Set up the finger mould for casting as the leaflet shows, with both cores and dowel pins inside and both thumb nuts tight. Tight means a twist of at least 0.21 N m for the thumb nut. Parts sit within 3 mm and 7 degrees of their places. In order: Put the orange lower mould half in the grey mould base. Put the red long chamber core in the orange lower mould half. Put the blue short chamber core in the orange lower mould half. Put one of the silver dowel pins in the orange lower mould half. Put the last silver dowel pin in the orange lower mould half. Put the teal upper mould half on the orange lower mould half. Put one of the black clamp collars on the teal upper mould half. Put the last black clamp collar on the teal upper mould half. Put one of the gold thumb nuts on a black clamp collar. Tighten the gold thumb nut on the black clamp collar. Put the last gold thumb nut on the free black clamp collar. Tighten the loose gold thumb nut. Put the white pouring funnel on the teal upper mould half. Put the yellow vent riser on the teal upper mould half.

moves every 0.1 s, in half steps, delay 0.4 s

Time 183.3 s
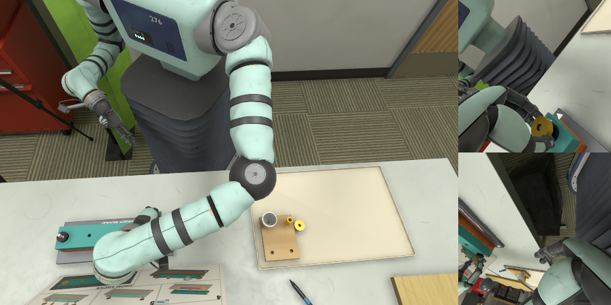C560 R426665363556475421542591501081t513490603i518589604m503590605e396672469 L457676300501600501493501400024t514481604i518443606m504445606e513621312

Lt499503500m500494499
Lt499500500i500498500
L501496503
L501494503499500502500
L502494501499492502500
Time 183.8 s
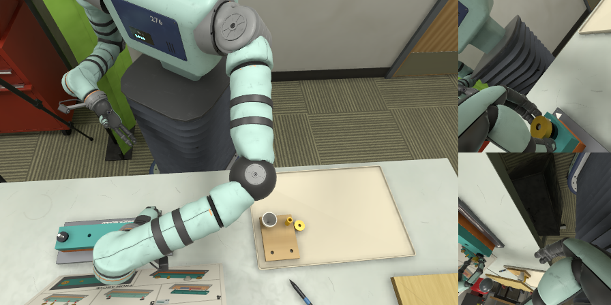C560 R426665363556475421542591501081t513490603i518589604m503590605e396672469 L457677300501600501492501400036t513486604i518437605m504437605e513621311

L502496501497454501500
L501496503497412501500
L501496503499394502500
L502498501500390500500
L500498500500390500500
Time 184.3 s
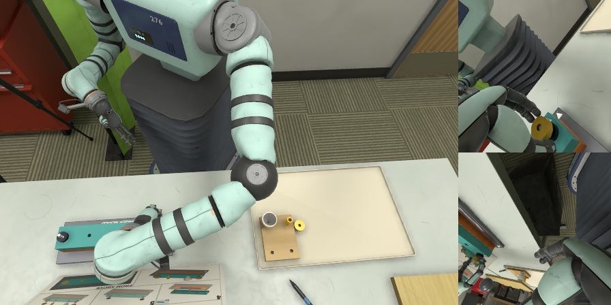C560 R426665363556475421542591501081t513490603i518589604m503590605e396672469 L457676300500600500500500400037t513485604i518436606m504436605e517622312

L499496502499390502500
L499496502499390504500
L501498503499390502500
L501498504499392502500
L499496504499392502500
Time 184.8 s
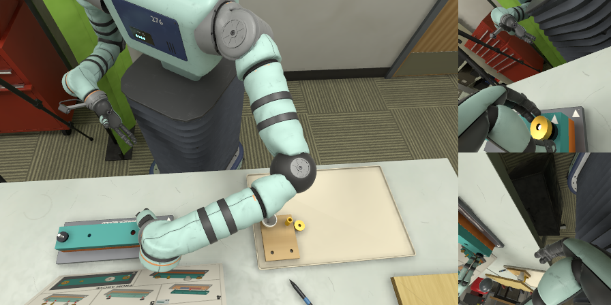C560 R426665363556475421542591501081t513490603i518589604m503590605e396672469 L457676300502600500584498446037t513485604i518436606m504436605e540623319

L497496503499390502500
L497496501497390503500
L498494499496388501500
L498494499498388499500
L497496501498390499500
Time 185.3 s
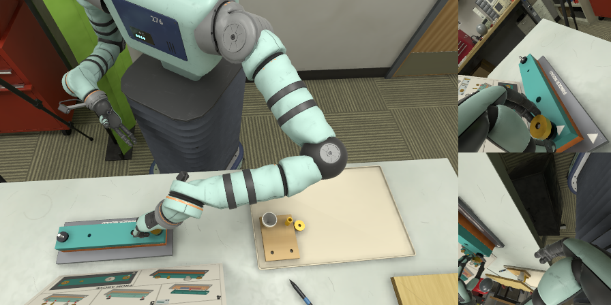C560 R426665363556475421542591501081t513490603i518589604m503590605e396672469 L457677300502600501589498545037t513485604i518436606m504436605e549623323

L497496501496398499500t500497500i500504499m500502500
L497494501494438498500t500495500i500506499m500504500
L499496502497478497500t500495500i500506500
L501496503t500495500m500504500
Lt500501500i500502500m500504500
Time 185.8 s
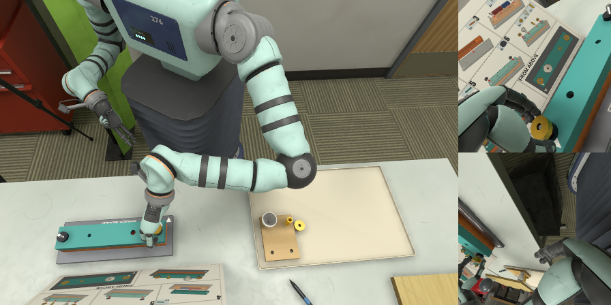C560 R426665363556476421542591501081t513490603i518589604m503590605e396672469 L457676300499600502506498600037t513485604i518436606m504436605e531639323

Lt500498499m500499500
Lt500491498i500504499m500501500
L499498502t501484496i500508498m500502499
Lt501483496i500509498m500504499
Lt502483496i500511497m500505499
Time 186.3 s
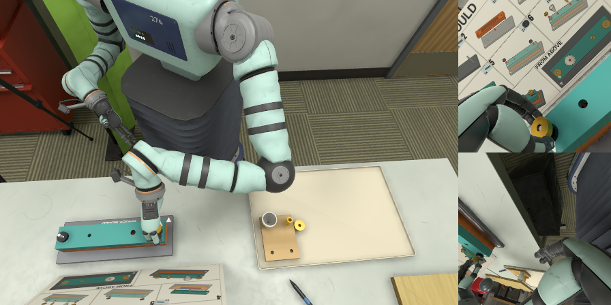C560 R426665363556475421542591501081t513490603i518589604m503590605e396672469 L457676300500600500487500599027t513482604i518443605m504441605e528641323

L500496500500508500500
L500498500500546500500
L500498500500586500500
L502498501499606502500t502486496i499509497m500501499
L502498501499612502500t502488497i499507498m500501500
L499498502499614502500t501489498i499506499
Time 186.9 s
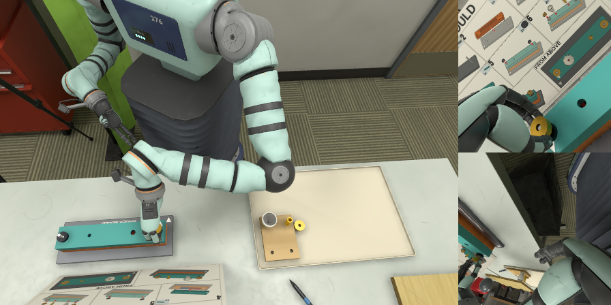C560 R426665363556475421542591501081t513490603i518589604m503590605e396672469 L457676300500600500494500600022t512479604i518444605m503444604e532639323

L499498502502612501500t501490498i500507498
L501498503502610501500
L500498500501608503500t500491498m500501499
L501496498501608503500t500492498i500507498
L500496500501610503500i499507499
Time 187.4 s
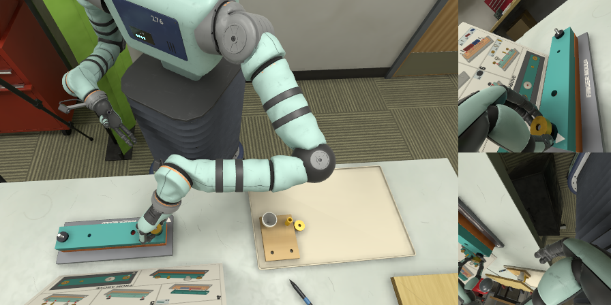C560 R426665363556475421542591501081t513490603i518589604m503590605e396672469 L457676300502600500581499558023t513479604i517443605m503443605e548622323

L499496502501610503500t500491498
L499496502501610503500t500489497i499509498
L499496502502612501500
L499496502500612500500i500510498m501503500
L499496504498610499500t500490498
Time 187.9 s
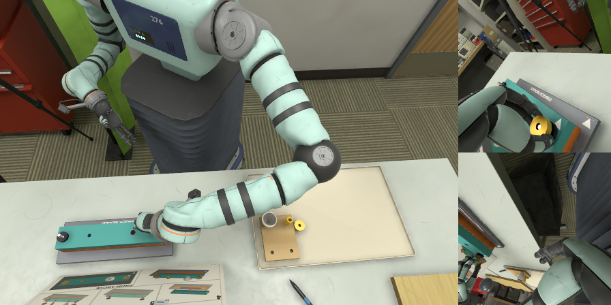C560 R426665363556475421542591501081t513490603i518589604m503590605e396672469 L457677300501600499592499460023t514478604i518443605m503443604e540620318

L499496504499602497500
L499496502501564498500t499491498i500507498m500501500
L499496502501524498500t499492498i500506498
Lt499494499i500504499m500499500
Lt499496499
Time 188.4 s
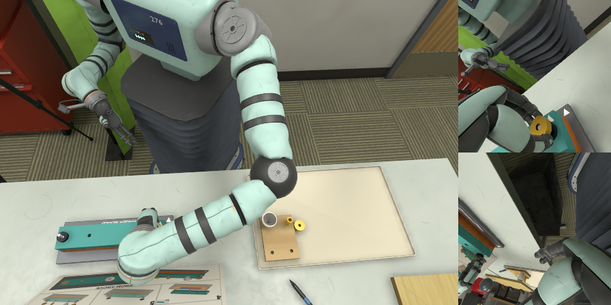C560 R426665363556476421542591501081t513490603i518589604m503590605e396672469 L457676300499600500512500401022t513479604i518443606m504444605e517621312

Lt499497500i500503500
Lt500499500i500501500m500501500
Lt500501500i500500499m500501500
Li500499500m500499500
Lt500502500i500498500m500498500
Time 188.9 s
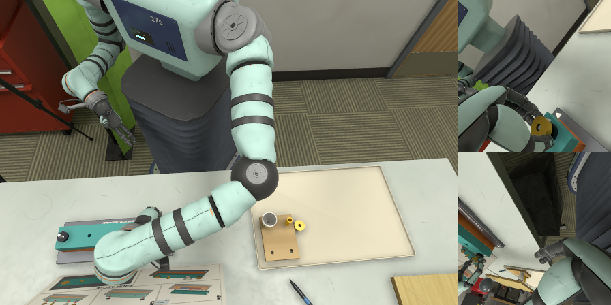C560 R426665363556475421542591501081t513490603i518589604m503590605e396672469 L457676300500600500493500400025t513480605i518442606m504443605e514620311

Lt500502500i500497500m500497500
Lt500505500i500495500m500495500
Lt500504500m500495500
hold
Lt500501500
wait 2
L499494502499492502500
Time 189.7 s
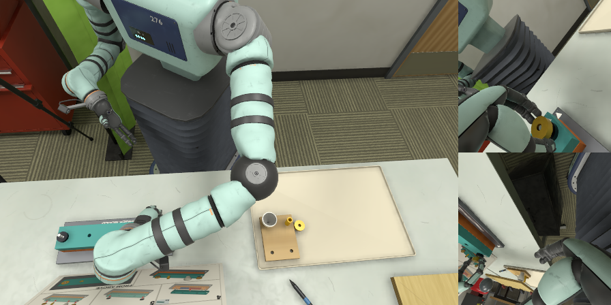C560 R426665363556475421542591501081t513490603i518589604m503590605e396672469 L457676300500600500492500400036t513485605i518437606m504437605e514620311

L501494503498454499500
L501498503500412500500
L502498501499394502500
L502496501499390502500
L501498503500390500500
L499498502501390503500
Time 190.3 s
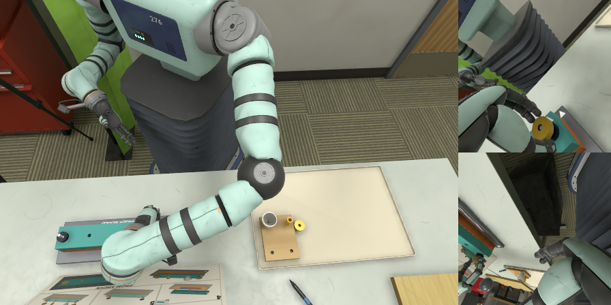C560 R425665363556475421542591501081t513490603i518589604m503590605e396672469 L457676300500600500527500404036t513485605i518437606m504436605e522621312

L500498500499390502500
L499496502499398502500
L499496504499438504500
L499496504499478504500
hold
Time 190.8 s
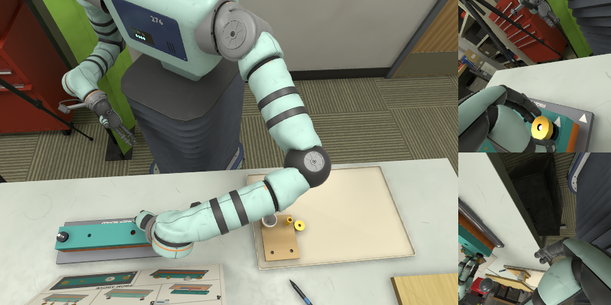C560 R426665363556475421542591501081t513490603i518589604m503590605e396672469 L457676300502600500597498475036t513485605i518437606m504436605e544620319

Lt500496500i500504500m500502500
Lt500494500i500506500m500505500
Li500506500
Lt500495500m500505500
Lt500498499i500502499m500499500
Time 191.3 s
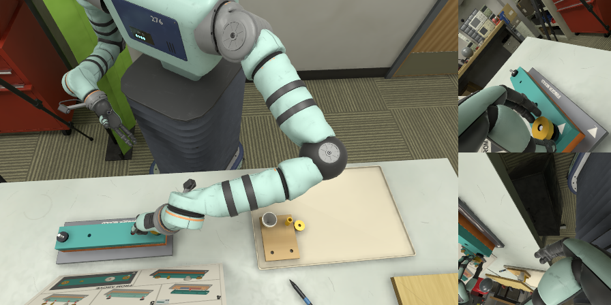C560 R426665363556475421542591501081t513490603i518589604m503590605e396672469 L457676300500600500600500503035t513485605i518437606m504437605e548618321

Lt500493498i499505498m500500499
hold
hold
L499496502500508500500t501493498
L499498502501546498500t501492498i500505499m500501500
L499498502501588498500
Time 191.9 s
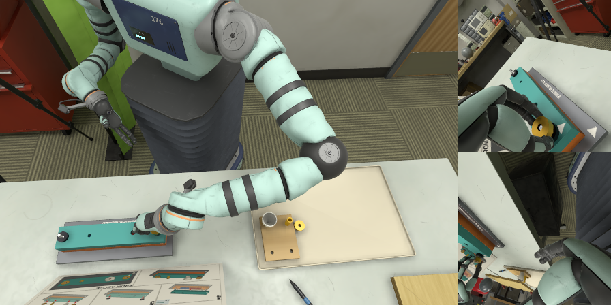C560 R426665363556476421542591501081t513490603i518589604m503590605e396672469 L457676300500600500600500503025t513480604i518443605m504441604e548618321

L499496502500606500500t500491498i500507498m500502500
L499496502501610503500t500490498i500509498
L499496504500610500500t500488498i500510498m500502500
L499496504500610500500t500486496i500511497m500502499
L499496502501610498500t500485496i500512497m500502499
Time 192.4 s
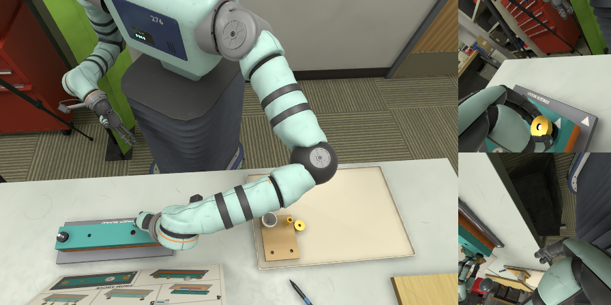C560 R426665363556476421542591501081t513490603i518589604m503590605e396672469 L457676300500600499587499450023t513478604i518442605m504442604e540620318

L499496502499612497500m500503499
L499496504497610497500
L501496503499602497500t501490498i499509498m500502500
L501496503499564497500t500496499i499503499m500501500
L501496503498524499500t500501500i500499500m500499500
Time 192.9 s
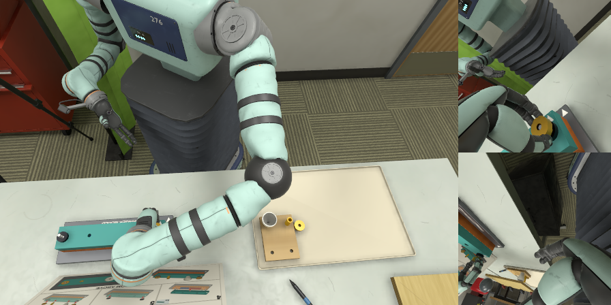C560 R426665363556476421542591501081t513490603i518589604m503590605e396672469 L457676300499600500500500400022t512478604i518443605m504443604e516621311

Lt500501500i500498500m500498500
Lt500501500i500498500m500497500
Lt500502500i500498500m500496500
Lt500504500i500496500m500496500
Lm500498500
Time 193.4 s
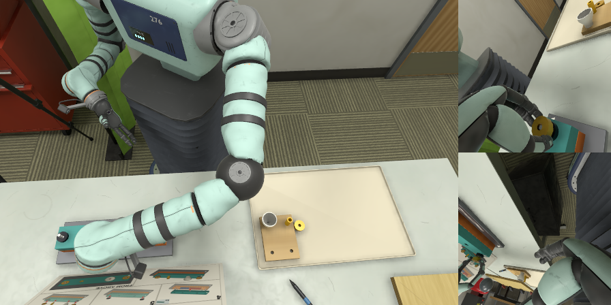C560 R426665363556475421542591501081t513490603i518589604m503590605e396672469 L457676300499600500453500412025t512480604i518442605m503443604e507619311

Li500497500m500498500
Lt500502500m500498501
hold
hold
L499498502500492500500
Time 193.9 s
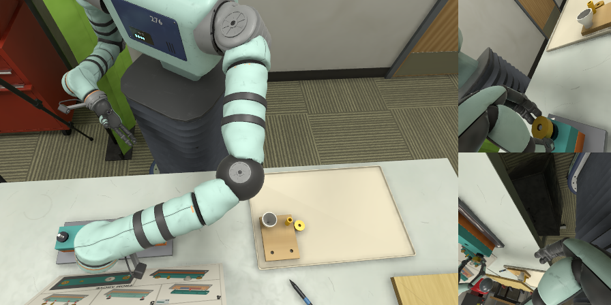C560 R426665363556475421542591501081t513490603i518589604m503590605e396672469 L457676300500600500453500412034t512484604i518437605m503438605e507619311

L499498502500454500500
L501496503500412500500
L501496503500394500500
L501496503500390500500
L501498503501390503500
L502498501501390503500e591500525
L500496500499390502500
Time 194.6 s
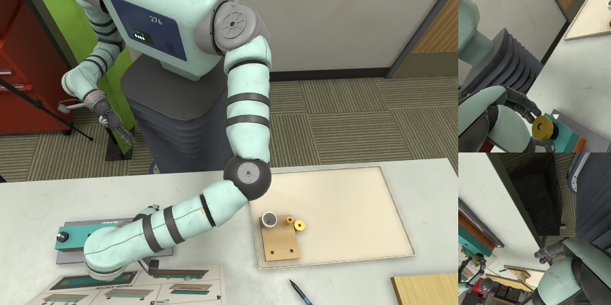C560 R425665363556475421542591501081t513490603i518589604m503590605e396672469 L457676300501600499496499400035t512485604i518437605m503437605e517620311

L499496502499390502500
L499498502499390502500
L499496502499398502500
L499494504499438504500
L498494506499478504500
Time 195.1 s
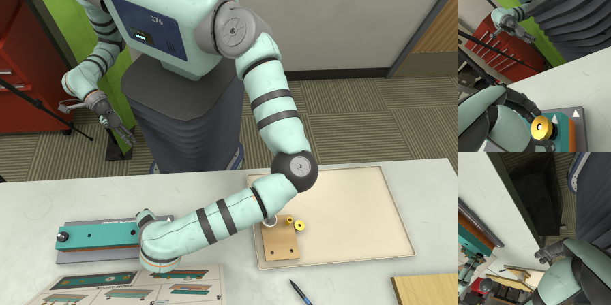C560 R426665363556475421542591501081t513490603i518589604m503590605e396671469 L457676300502600500584499446035t512485604i518437605m503437605e540620318

L499498504
Lt500497500i499503500m500503500
Lt500495500i499505500m500505500
Li500505500
Lt500496500i500504500m500504500
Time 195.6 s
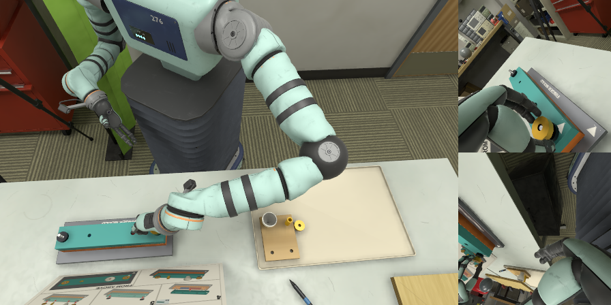C560 R426665363556475421542591501081t513490603i518589604m503590605e396672469 L457676300500600500600500503035t512485604i518437605m503437605e547616321

Lm500501500
Lt501491498i500506498m500502499
Lt502485496i500510497m500504498
Lt502484496i500511497
Lt501483495i499511497m500505499
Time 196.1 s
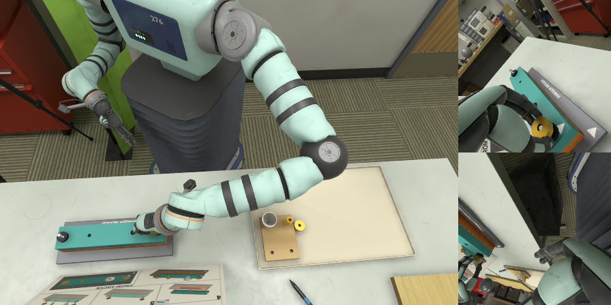C560 R426665363556475421542591501081t513490603i518589604m503590605e396671469 L457676300500600500600500503025t512480604i518442605m503442605e547616321

hold
L499496502500508500500
L499498502500546500500t501485496m500503499
L499498502500588500500t501487496
L499496504500606500500t501488497i500510498m501502499
L499496504500610500500t501489497i500508498
L499496502500612500500t501490498
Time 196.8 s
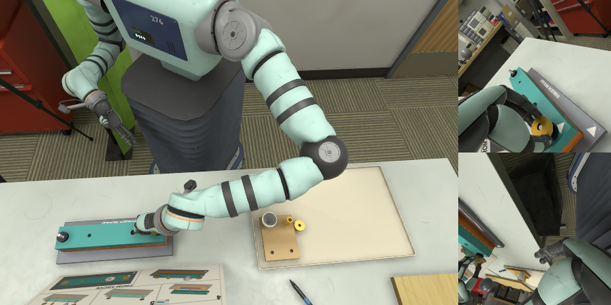C560 R426665363556475421542591501081t513490603i518589604m503590605e396671469 L457676300500600500600500496022t513478604i517442605m503444605e546617320

L499496504500610500500t501491498m500502500
L499496504501610498500
L501496503499610497500
L501496503498610499500i500507498
L499496502498604499500t501491498
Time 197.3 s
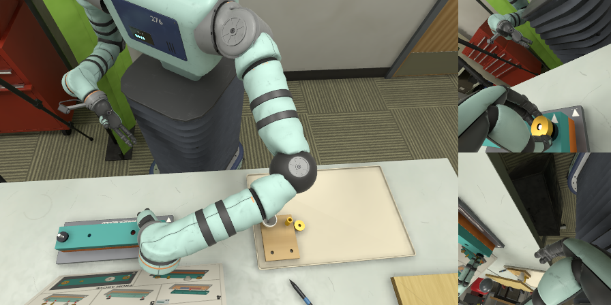C560 R426665363556476421542591501081t513490603i518589604m503590605e396671469 L457676300499600500550500414023t512478604i518442605m504444604e526621313

L499496502499564497500i500506499m500501499
L502496501499522497500t501492498
L502496501
hold
Lt500494499i499506499
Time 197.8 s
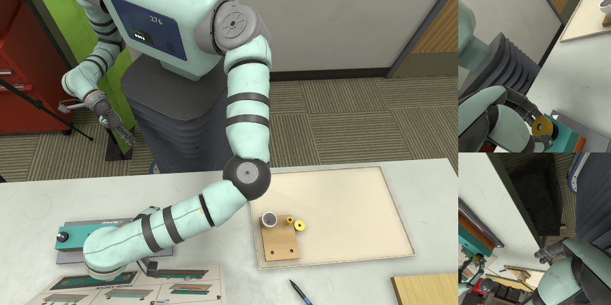C560 R426665363556475421542591501081t513490603i518589604m503590605e396671469 L457676300499600500457500410023t513479604i518442605m503444605e507618311

Lt500498500i500502500m500501500
Lt500501500i500499500m500499500
Lt500501500i500499500m500498500
Lt500502500i500498500m500498500
Lt500502500i500498500m500497500
Lt500504500i500496500m500496500
Lm500496500
Lt500503500
hold
Lm500499500
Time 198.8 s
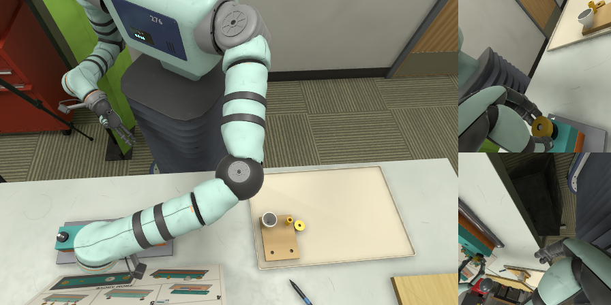C560 R426665363556475421542591501081t513490603i518589604m503590605e396671469 L457676300500600500453500412029t512481604i518439606m503441605e507618310

L501498503t501501500
L501498503500494500500
L501498503500454500500
L501496503500412500500
L501496503500394500500
L501498503499390502500
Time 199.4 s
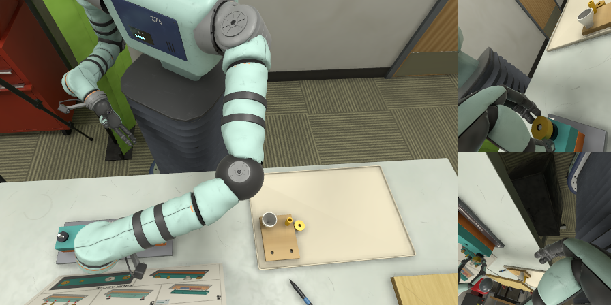C560 R426665363556475421542591501081t513490603i518589604m503590605e396671469 L457676300500600500455500411035t513485604i518436606m503437605e507618311

L501498503499390502500
L502496501499390502500
L500496500501390503500
L499496502501390503500e580484527
L499498502499390502500
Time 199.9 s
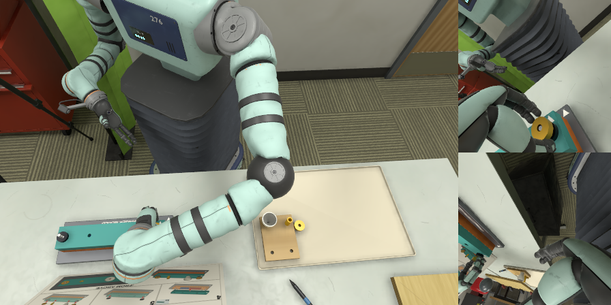C560 R426665363556475421542591501081t513490603i518589604m503590605e396671469 L457677300501600499546499411036t513485604i518436606m503437605e527621314

L499496502499398502500
L499494504501438504500
L499496504501478504500
hold
Lt500497500i500504499m501502500
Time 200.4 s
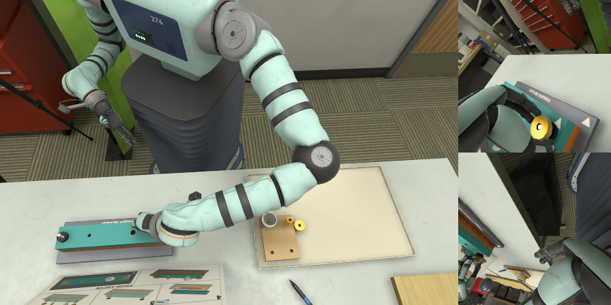C560 R426665363556475421542591501081t513490603i518589604m503590605e396672469 L457677300501600500600499493036t513485604i518436606m503437605e546616320

Lt500495500i500506499m501504500
Lm500504500
Lt500496500i500504500m500504500
Lt500499500i500499500m500499500
Lt500495499i500502500m500500499
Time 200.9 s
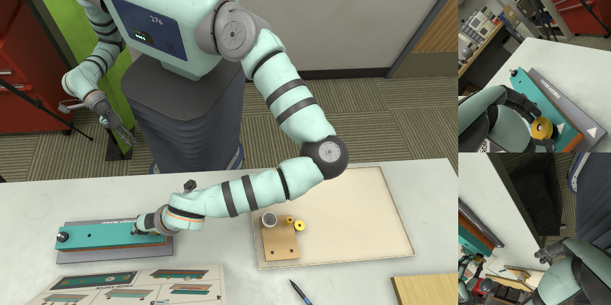C560 R426665363556475421542591501081t513490603i518589604m503590605e396672469 L457677300500600500600500503031t513483604i518439605m504438605e548616320

Lt500493499
Lm500501500
L499496502498508499500t500493498i500504499m500502500
L499498502499546497500t500492498i499505499m500503500
L499498502501588498500t500491498i499506499
L497496501500606500500t500490498i499508498m500503500
L497496501499610502500t500488497i500509497
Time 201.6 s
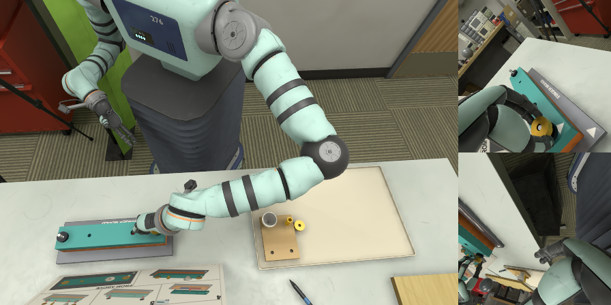C560 R426665363556476421542591501081t513490603i518589604m503590605e396672469 L457676300500600500600500502025t513479604i518442605m503441604e547616320

L497496503500610500500t500486496i500510497m500503499
L497496503501610498500t499485496i500510497m500503499
L497496503501612498500
L499496504498612499500
L499496504498612499500
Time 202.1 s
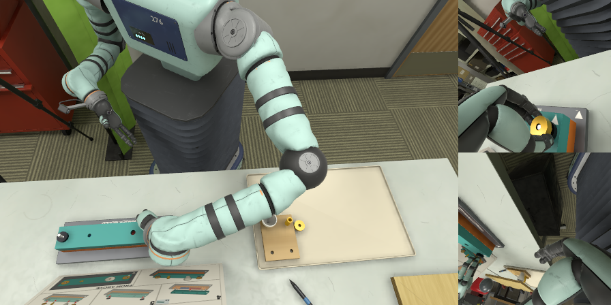C560 R426665363556476421542591501081t513490603i518589604m503590605e396672469 L457677300499600500568500426023t514478604i518443605m503443605e531620314

L497496503499604497500t500489497i500507498m500502499
L497496503499564497500t500496499i500502500m500501500
Lt500501500i500499500m500499500
L501496504500506500500t500501500i500499500
L501496504500502500500t499502500i500498500m500498500
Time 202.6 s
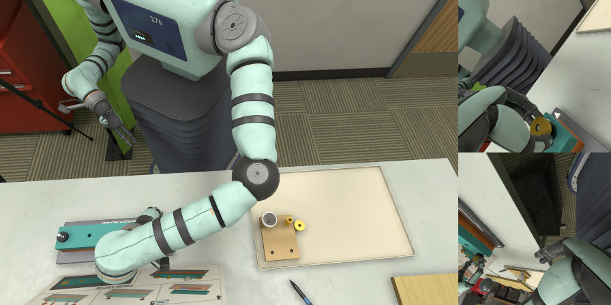C560 R426665363556476421542591501081t513490603i518589604m503590605e396672469 L457677300499600500470500404022t513478604i518444605m503443604e509618310

Lt499502500i500498500m500497500
Lt499503500i500496500m500496500
Li500498500
Lt500502500
Li500499500m500498500
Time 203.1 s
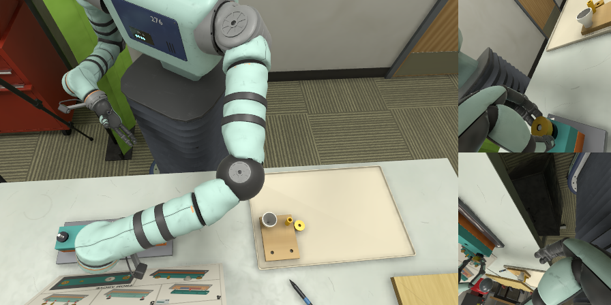C560 R426665363556475421542591501081t513490603i518589604m503590605e396672469 L457676300500600500453500412027t514481604i518441605m503442604e507618310

Lt499501500i499498500
Lt499501500
L502496501500492500500
L501496503500454500500
L501498503500414500500
L501498503500394500500m500499500
L501496503500390500500
